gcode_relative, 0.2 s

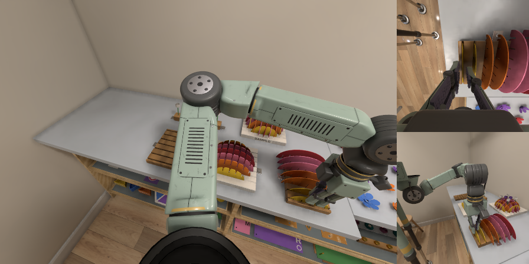R 411 -358 63, 0 0 -100, 93 -36 0, 14. Base. Camera 238 -5 514, 72 -4 -70, -6 -100 0

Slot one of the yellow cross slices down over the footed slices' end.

G91 G1 X0.2 Y-0.2 Z-2.7
